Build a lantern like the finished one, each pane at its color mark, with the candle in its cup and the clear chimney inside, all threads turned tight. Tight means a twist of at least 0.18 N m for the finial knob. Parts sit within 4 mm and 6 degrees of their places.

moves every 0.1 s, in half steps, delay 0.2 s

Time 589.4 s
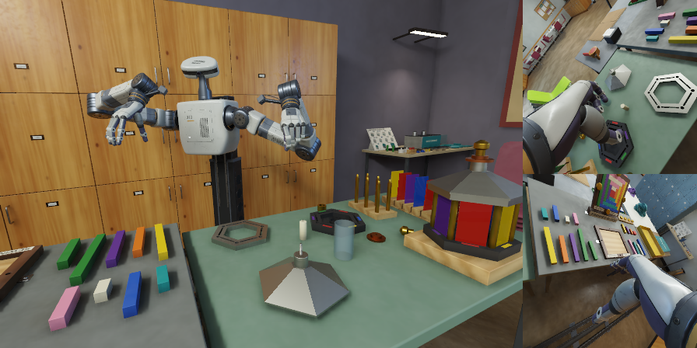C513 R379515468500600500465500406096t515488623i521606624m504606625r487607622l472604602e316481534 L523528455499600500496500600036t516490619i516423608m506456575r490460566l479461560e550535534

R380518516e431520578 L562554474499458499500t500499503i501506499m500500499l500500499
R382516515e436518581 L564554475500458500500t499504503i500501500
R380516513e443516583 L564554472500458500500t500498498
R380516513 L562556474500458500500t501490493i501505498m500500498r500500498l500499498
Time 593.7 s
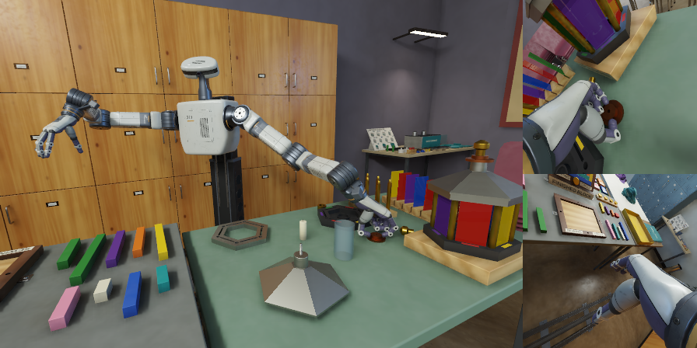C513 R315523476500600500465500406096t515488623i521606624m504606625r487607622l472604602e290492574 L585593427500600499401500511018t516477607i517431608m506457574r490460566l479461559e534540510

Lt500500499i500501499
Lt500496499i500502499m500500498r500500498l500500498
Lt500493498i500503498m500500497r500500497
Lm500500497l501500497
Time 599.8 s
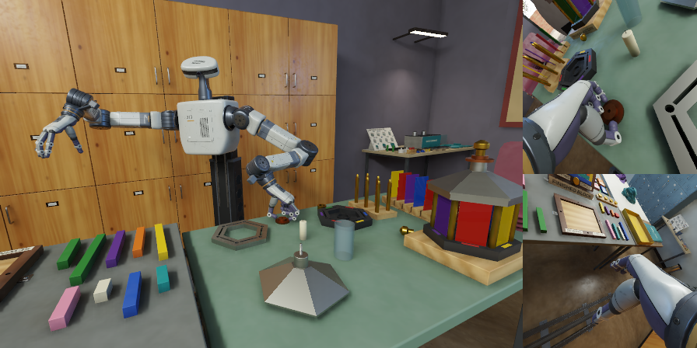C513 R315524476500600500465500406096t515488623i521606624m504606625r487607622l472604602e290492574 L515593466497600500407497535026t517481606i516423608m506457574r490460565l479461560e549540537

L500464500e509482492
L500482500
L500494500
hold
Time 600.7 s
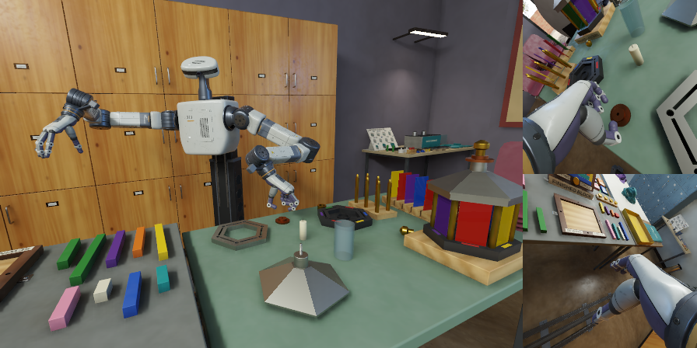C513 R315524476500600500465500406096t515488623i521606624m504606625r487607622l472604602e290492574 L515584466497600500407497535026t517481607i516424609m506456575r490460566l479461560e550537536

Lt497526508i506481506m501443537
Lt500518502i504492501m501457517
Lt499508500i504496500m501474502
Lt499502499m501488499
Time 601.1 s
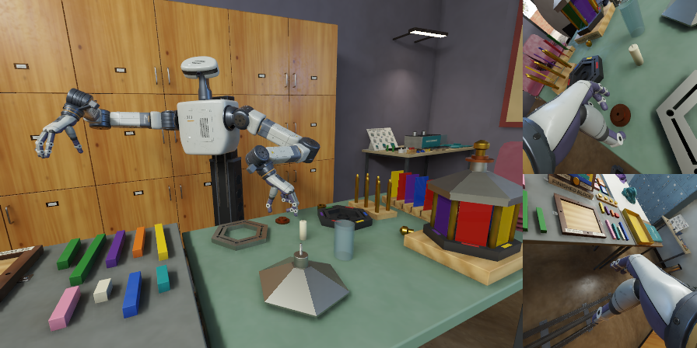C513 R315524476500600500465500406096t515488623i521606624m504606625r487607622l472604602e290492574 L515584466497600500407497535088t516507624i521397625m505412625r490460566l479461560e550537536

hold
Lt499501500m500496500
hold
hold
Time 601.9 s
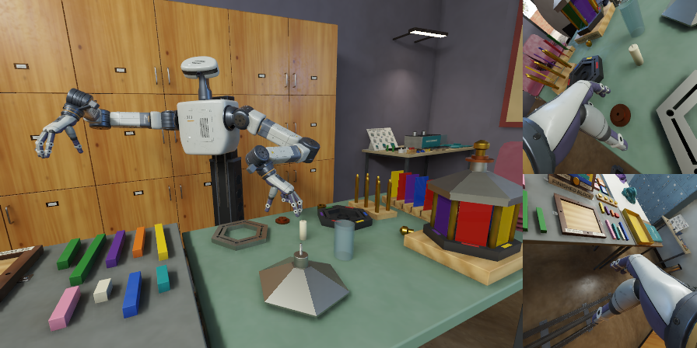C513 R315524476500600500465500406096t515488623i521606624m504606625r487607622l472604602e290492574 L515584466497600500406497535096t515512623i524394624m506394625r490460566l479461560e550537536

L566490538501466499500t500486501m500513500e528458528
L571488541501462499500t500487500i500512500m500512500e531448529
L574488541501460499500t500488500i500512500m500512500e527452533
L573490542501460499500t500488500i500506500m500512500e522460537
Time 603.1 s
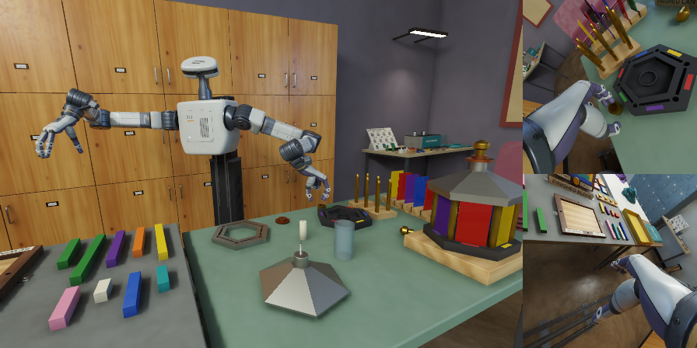C513 R315523476500600500465500406096t515488623i521606624m504606625r487607622l472604602e290492574 L554579488499600500406499465044t515482624i524423625m506422625r490459566l479461559e557529558

L505528503501496499500
L500514500
hold
L500498500
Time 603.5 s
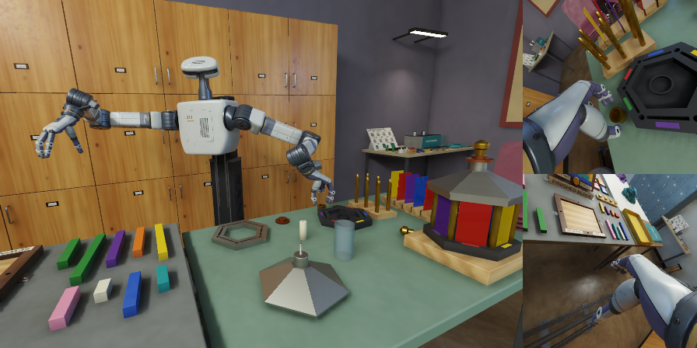C513 R315524476500600500465500406096t515488623i521606624m504606625r487607622l472604602e290492574 L557584490500600500409500459050t515486624i524421625m506421626r490460566l478461560e556530559

hold
hold
hold
hold
L500502500
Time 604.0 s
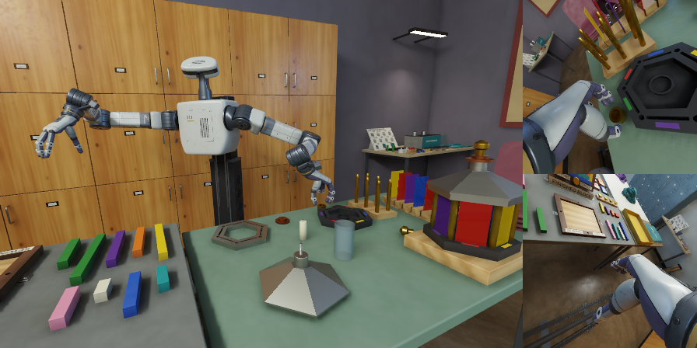C513 R315524476500600500465500406096t515488623i521606624m504606625r487607622l472604602e290492574 L557584490500600500409500460050t515486624i524421625m506421626r490460566l478461560e556529559

hold
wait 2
L500506500t500494500i500505500m500506500
L500514500
L500520500i500505500m500506500
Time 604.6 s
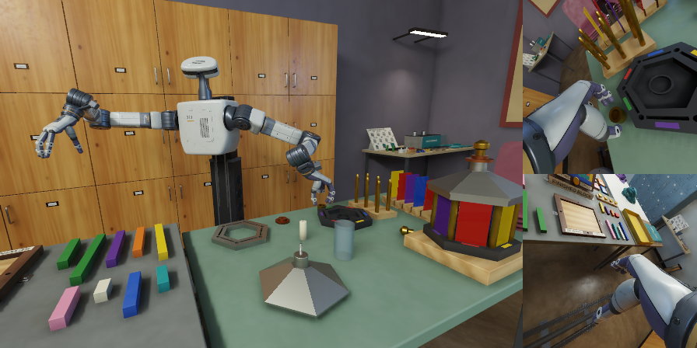C513 R315524476500600500465500406096t515488623i521606624m504606625r487607622l472604602e290492574 L557584490500600500409500460048t515485624i524421625m506422626r490460566l478461560e556530559

L499520499t500496500i500505500m500506500
L499518499t500497500i500505500m500506500
L500514500499502501500t500497500i500505500m500506500
L500508500t500496500i500505500m500506499
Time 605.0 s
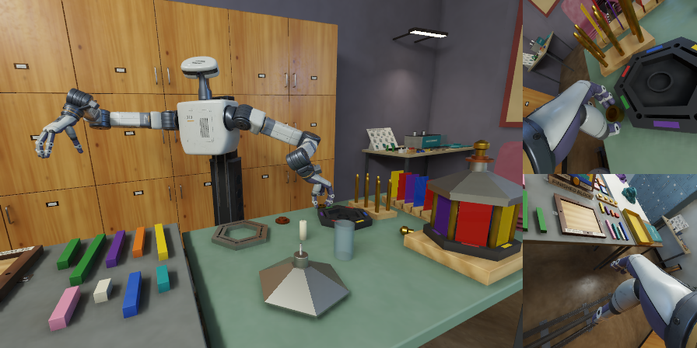C513 R315524476500600500465500406096t515488623i521606624m504606625r487607622l472604602e290492574 L557588490500600500409500460034t515479624i524429625m506430626r490460566l478461560e556531559

Lt500496500i500505500m500501499
Lt500501500i500505500
Lt500497500i500501500m500502500
Lt500493498i499502499m500505499r500500498l500500498
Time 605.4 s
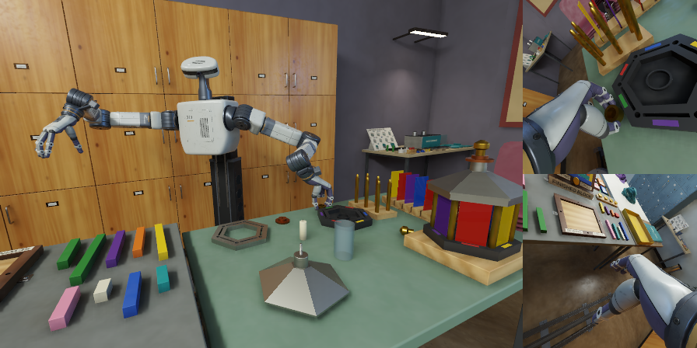C513 R315524476500600500465500406096t515488623i521606624m504606625r487607622l472604602e290492574 L557589490500600499408499460030t515478625i524433626m506433625r490460566l478461560e556531559

L500496500t501491498m500504499r500500497l501500497
L501474499
L503446495t501492499i500504499m500504499r500500497l501499497e506484495
L513428475r500500497e510476478
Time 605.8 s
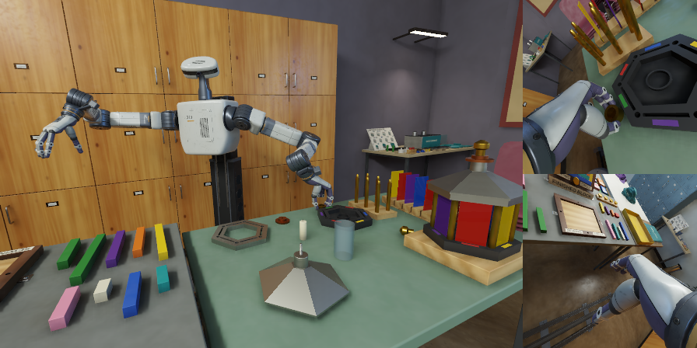C513 R315524476500600500465500406096t515488623i521606624m504606625r487607622l472604602e290492574 L557587490500600499408499460028t515476624i523432625m506434625r490460564l479461557e556531559

L525428453m500505498r500500497l500500498e511470455
L541456426t500490498i499505499r500500497l500500498e511466434
L550486409t500489498m500506498l500500498e507460418
L553512404r500499497l500499498e503454411
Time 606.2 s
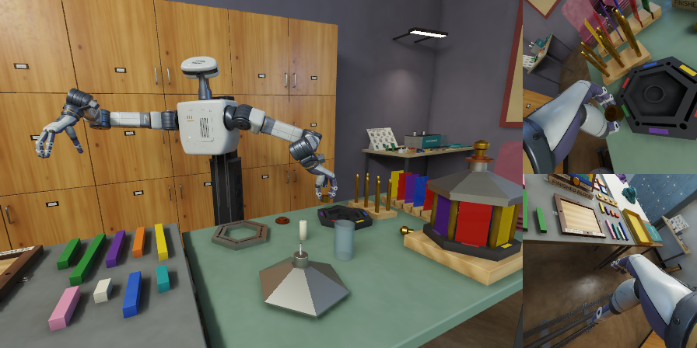C513 R315524476500600500465500406096t515488623i521606624m504606625r487607622l472604602e290492574 L561575482499600499408499460028t516476624i524433625m506434625r490460560l479460554e558525552

L547524412l500499498
L533538441r500499498
L516544470
L505534493r499499499l500499499
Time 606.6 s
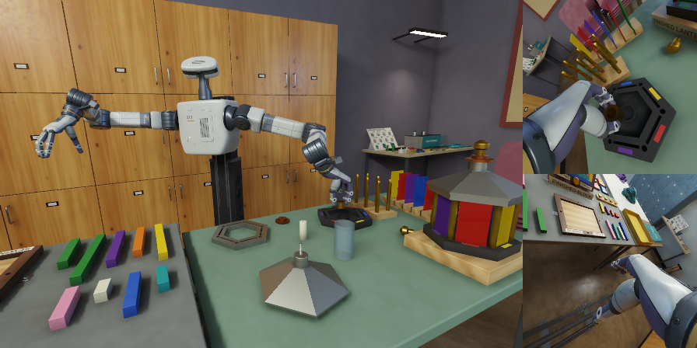C513 R315524476500600500465500406096t515488623i521606624m504606625r487607622l472604602e290492574 L570579465500600500408500460028t515476624i524433625m506434625r490459558l479459552e558517537

L500516500
hold
Lr500499499
hold
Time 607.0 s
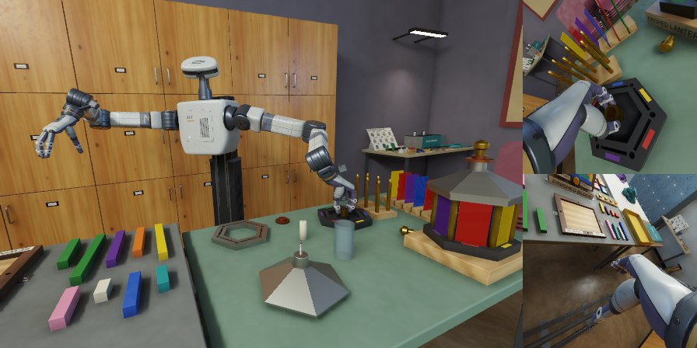C513 R315523476500600500465500406096t515488623i521606624m504606625r487607622l472604602e290492574 L571584465500600500408499460028t515476624i524433625m506434625r490458557l478458551e558517535

L500500500
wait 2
L501500501
L501500501501500499500
L500506503
L501510501
L500512500
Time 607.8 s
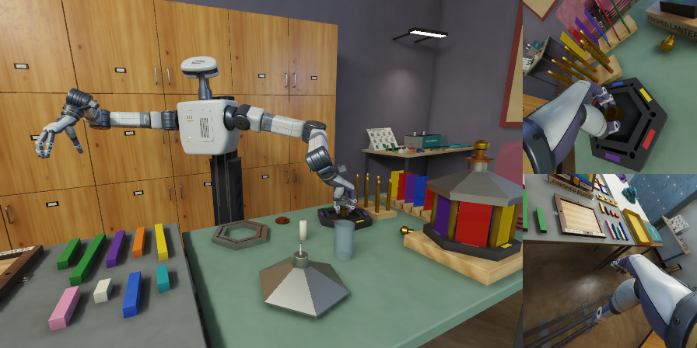C513 R315524476500600500465500406096t515488623i521606624m504606625r487607622l472604602e290492574 L571584465500600500408500460028t515476624i524433625m506434625r490458556l478458551e558517535

L500512500
hold
L500504500
hold
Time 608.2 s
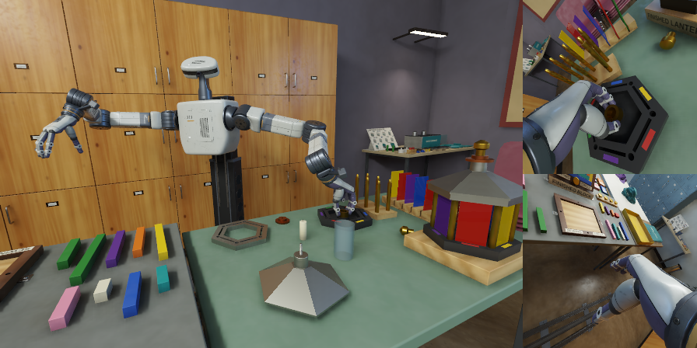C513 R315524476500600500465500406096t515488623i521606624m504606625r487607622l472604602e290492574 L571586465500600500408500460028t515476624i524433625m506434625r490458556l478458551e557517534

hold
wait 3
Lt500495499i500503499m500503499
Lt500501500i500501500m500501500
Lt500502500i500498500m500498500
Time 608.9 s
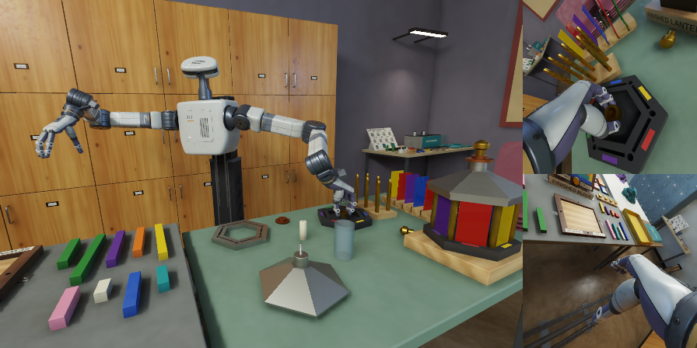C513 R315524476500600500465500406096t515488623i521606624m504606625r487607622l472604602e290492574 L571587465500600500408500460028t515476624i524433625m506434625r490458556l478458551e557517534

Lt500504500i500495500m500495500
Lt500509500i500489500m500487500r500501502l500501501
Li500490500m500487500r500503503l500500503
Lt500505500m500492500r500501506l500501503
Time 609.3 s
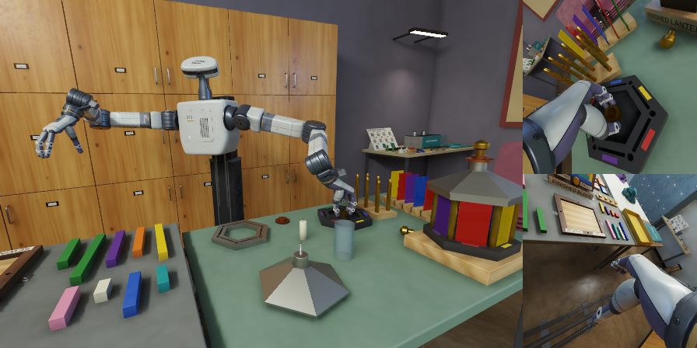C513 R315524476500600500465500406096t515488623i521606624m504606625r487607622l472604602e290492574 L571587465500600500408500460038t515481625i524427625m506429625r490458556l478458551e557517534

Lr500501504l501502506
Lr500500503
Lr500500502l500500503
Lr500500502l500500502
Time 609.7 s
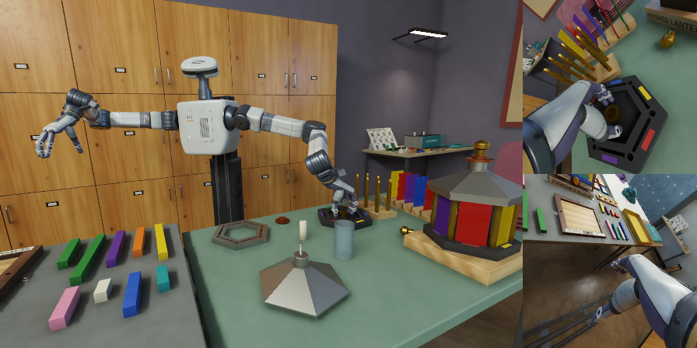C513 R315524476500600500465500406096t515488623i521606624m504606625r487607622l472604602e290492574 L571587465500600500408500460051t515486625i524421625m506420625r490460562l479460557e557517534

Lr500500502
Lr500500502
Lr500500502
L500488500
L500466500
L500450500
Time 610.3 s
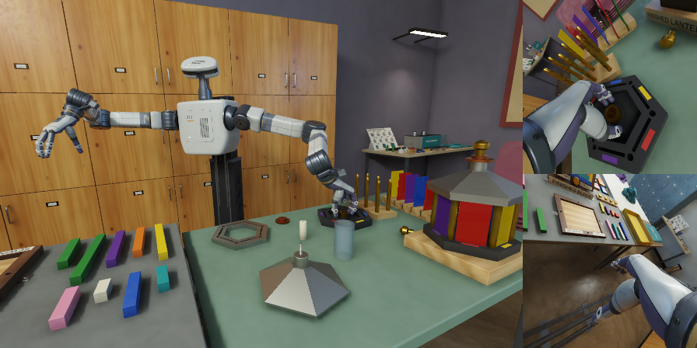C513 R315524476500600500465500406096t515488623i521606624m504606625r487607622l472604602e290492574 L571586465500600500408500460051t515486625i524421625m506420625r490460566l478460559e557517535

L501448501
L500462500
L500482500
hold
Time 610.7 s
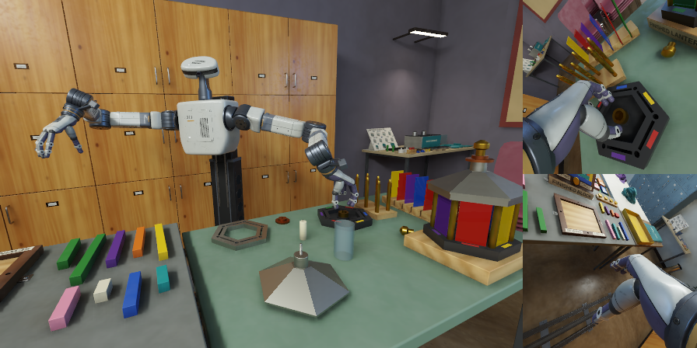C513 R315524476500600500465500406096t515488623i521606624m504606625r487607622l472604602e290492574 L571577465500600500408500460051t515486625i524421625m506420625r490460566l478460559e558517537

hold
L476496479500504500500t500495500i500505500m500505500e500472476
L450492459500508500500
L434488444500512500500t500495500i500505500m500505500
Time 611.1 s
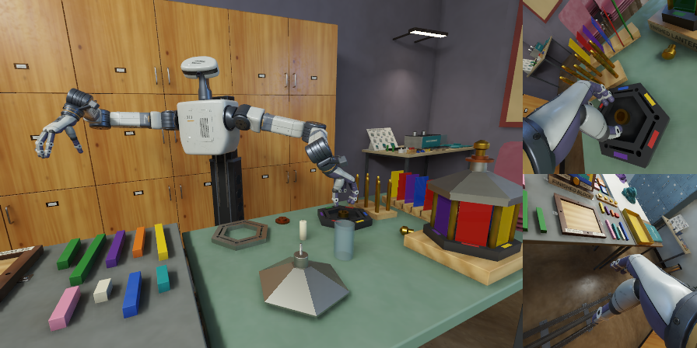C513 R315523476500600500465500406096t515488623i521606624m504606625r487607622l472604602e290492574 L570577464500600500408500461049t515485625i524422625m506421625r490460566l478460559e558516535

L436486447501512501500t500497500i500501500m500502500
L439484447500510500500t501487497i499506499m500506498r500500498l501500499e460348402
L431482441500510500500t500496499i500502499m500502499r500499500l501500500
L413486430501514501500t500490498i499506499m500506499r500500498l500500499
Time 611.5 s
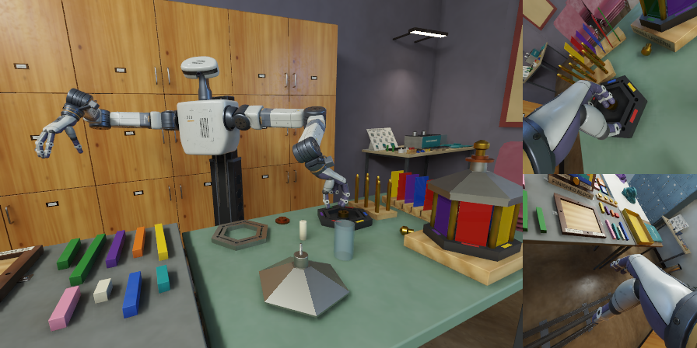C513 R315524476500600500465500406096t515488623i521606624m504606625r487607622l472604602e290492574 L558574454501600500405501468036t515478624i524427625m506427625r490460565l479460559e554494519

L405484421500516503500t499505501i500498501m500498501r500500501l500500501
L405484421500516503500
L408486424499516501500
L413492430500516500500
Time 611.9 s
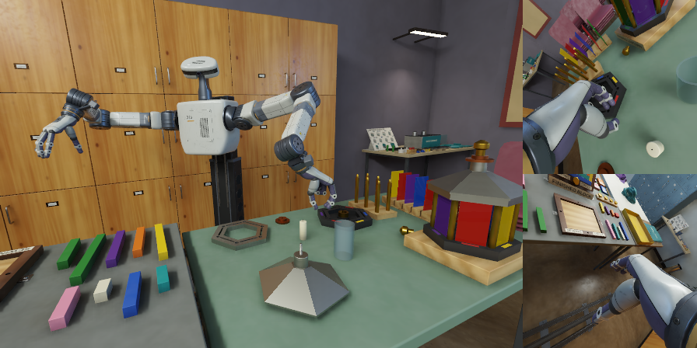C513 R315524476500600500465500406096t515488623i521606624m504606625r487607622l472604602e290492574 L541571440500600500403500477033t515476624i523428625m506429625r490460565l479461559e539479500

L439514453
L469532477500506500500
L495530494e482510483
L500514497e492500494
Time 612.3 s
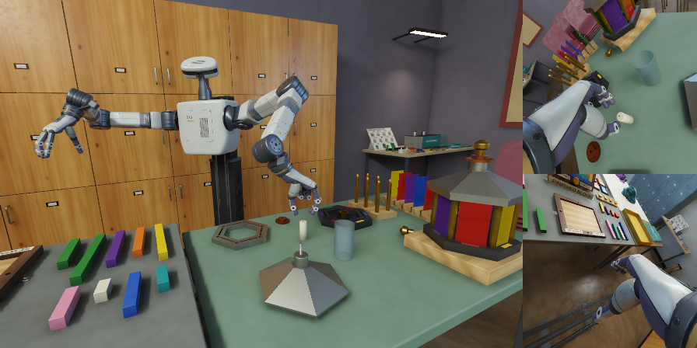C513 R315524476500600500465500406096t515488623i521606624m504606625r487607622l472604602e290492574 L528573430501600501401501484036t515478624i523428626m506427625r490460566l479460559e527478490

hold
hold
hold
hold
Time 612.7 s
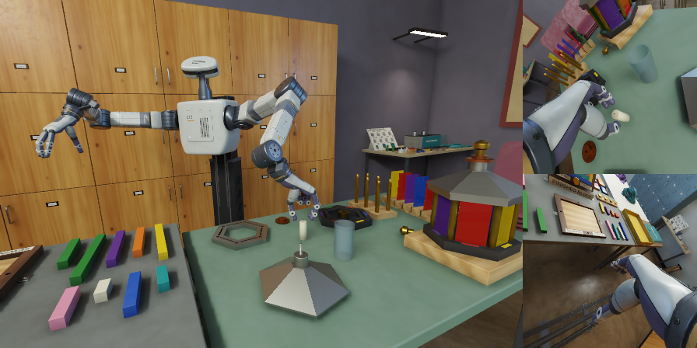C513 R315523476500600500465500406096t515488623i521606624m504606625r487607622l472604602e290492574 L528575430500600500401500485036t515478624i523428626m506427625r490460566l479460559e526479489

hold
L501510501t500495500i500506500m500505500
L500520500e486502491
L500528500i500506500e482500489
L500528500t500497500i500506500m500505500e480502486
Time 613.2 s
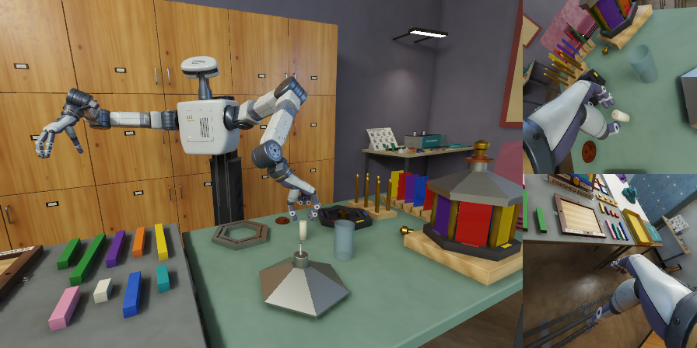C513 R315523476500600500465500406096t515488623i521606624m504606625r487607622l472604602e290492574 L528576430500600500401500485031t515476624i523430626m506430625r490460566l479460559e525479488

L499526501t500497500i500506500e485504489
L499520501t500497500i500506499m500505500e488508489
L500512500t500497500i500506499m500505500e493502495
L500506500t500496500i500505500m500505500
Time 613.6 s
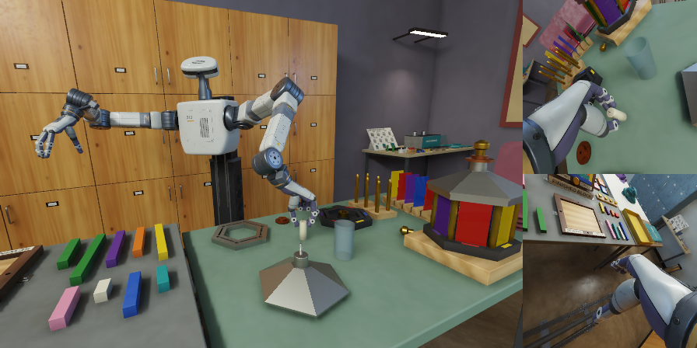C513 R315523476500600500465500406096t515488623i521606624m504606625r487607622l472604602e290492574 L528581430500600500401500485021t515472624i523438626m506436625r490460566l479460559e522480486

Lt500501500i500499500m500505500
Lt500499500i500500499m500501500
Lt501494499i499502499m500502499r500500499l500500499
Lt501490497i499504499m500502498r500500497l500500497
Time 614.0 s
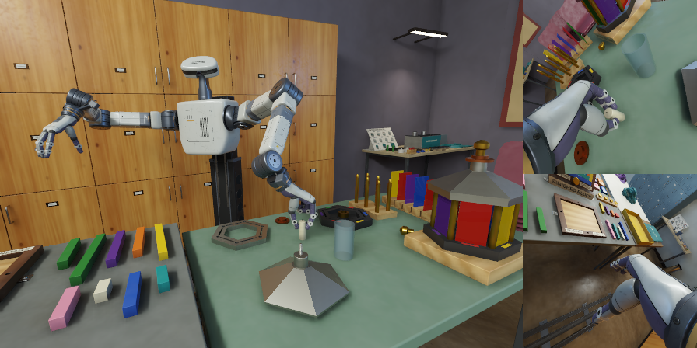C513 R315524476500600500465500406096t515488623i521606624m504606625r487607622l472604602e290492574 L528582430500600500401500485017t515472625i524440625m506440626r490460566l479460559e522480486

Lt501492498i500503499
L501496501i500504499r500500497
L505476503r500500497l501499498
L514454509l501499498
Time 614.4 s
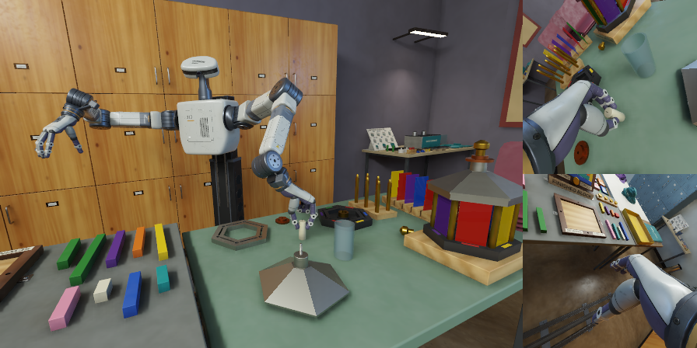C513 R315524476500600500465500406096t515488623i521606624m504606625r487607622l472604602e290492574 L528582430500600500401500485015t515470624i524441625m506439625r490460563l479460557e522480486

L539452532r500500497l501499498
L565464555l500500498
L584478570r500499497l500500498
L588480571t500492498m500504498l500500498
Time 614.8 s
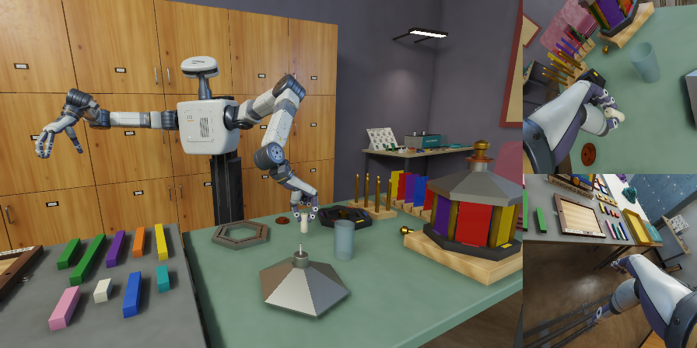C513 R315524476500600500465500406096t515488623i521606624m504606625r487607622l472604602e290492574 L533575434500600500401501485015t515470624i524441625m506439625r490460560l479459554e530475493

L588482571t500491498i499505499l500499498e581504594
L584484570500500500500t501490497i499506498m500505498r499499498e558486582
L584484570l500499499e534462571
L585480568t501489497r500499499e522454564
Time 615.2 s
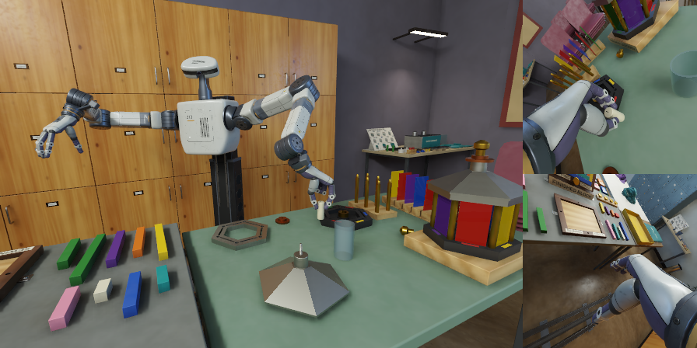C513 R315524476500600500465500406096t515488623i521606624m504606625r487607622l472604602e290492574 L550571447500600500401500485015t515470624i524441625m507439625r490459557l479459552e546475510

L584486570r500498499
L576496564
L553516544
L526534520
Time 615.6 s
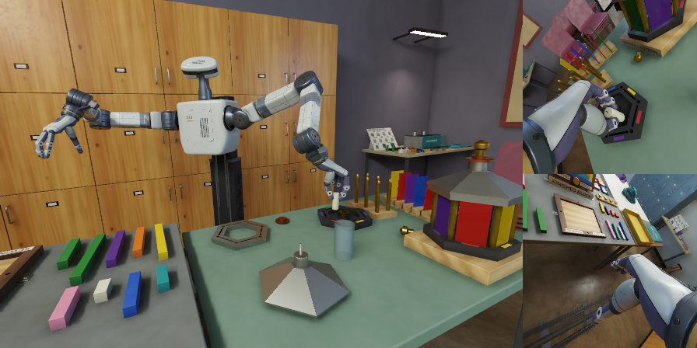C513 R315524476500600500465500406096t515488623i521606624m504606625r487607622l472604602e290492574 L566568461500600500401500485014t515470624i524442625m507439625r490457556l478458551e549466521

L507530505
L503516500
hold
hold
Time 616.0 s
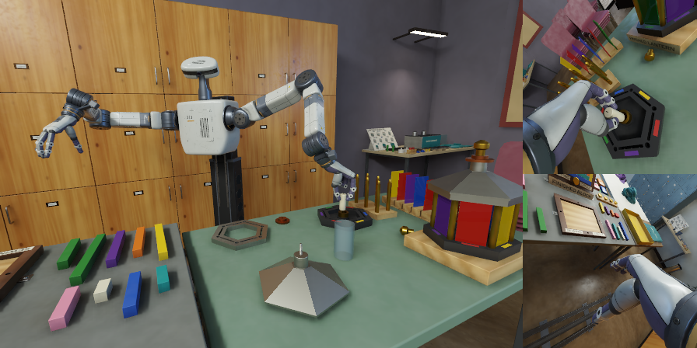C513 R315524476500600500465500406096t515488623i521606624m504606625r487607622l472604602e290492574 L571573465500600500401500485014t515470624i524442625m507439625r490457556l478458551e549468521

hold
hold
hold
L501500501494500500500
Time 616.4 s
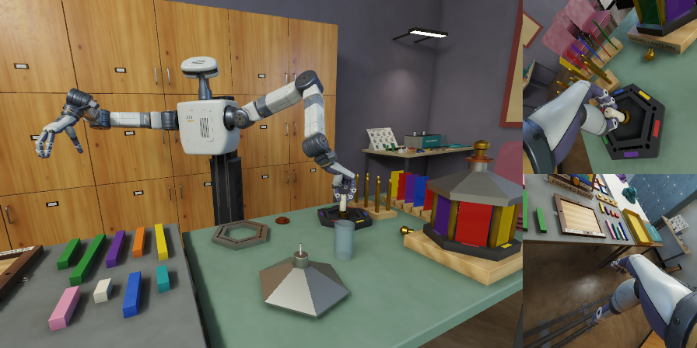C513 R315523476500600500465500406096t515488623i521606624m504606625r487607622l472604602e290492574 L571573465500600500401500484014t515470624i524442625m507439625r490457556l478458551e549468521

L504500502490500498500
L503500500492500500500
L500502500
L500506500t502489498i498506498m499505499
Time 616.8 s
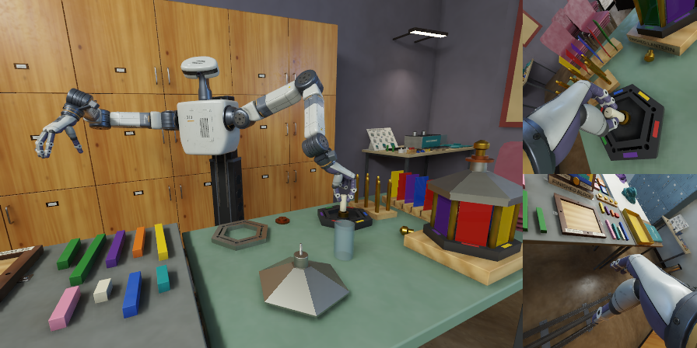C513 R315524476500600500465500406096t515488623i521606624m504606625r487607622l472604602e290492574 L572573465501600496401500484014t515470624i524442625m507439625r490457556l478458551e549467522

L501510501
L501516501
L499520501
L500522500
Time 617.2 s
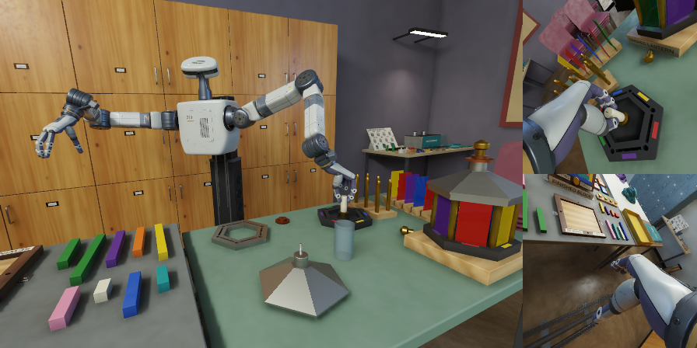C513 R315524476500600500465500406096t515488623i521606624m504606625r487607622l472604602e290492574 L572574465500600495401500484014t515470624i523441625m506440625r490457556l478458551e550468522

L500520500
L500514500
hold
hold
